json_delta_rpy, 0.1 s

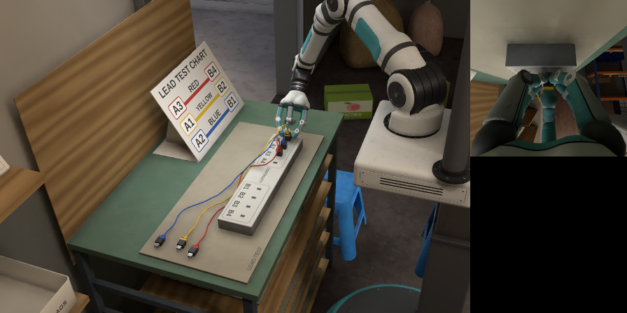R 482 -212 76, -2 73 -69, -59 55 60, 22, tips 0 -15 147, 13 -4 146, 13 17 150, 13 -17 93, -20 -6 151. Base. Camera -49 1282 1122, 36 -73 -58, -91 -40 -8

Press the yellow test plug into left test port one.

{"arm": {"middle": {"middle_x": 1.9, "middle_y": 1.9, "middle_z": 0.0}, "little": {"little_x": -2.4, "little_y": -1.0, "little_z": -0.9}}}
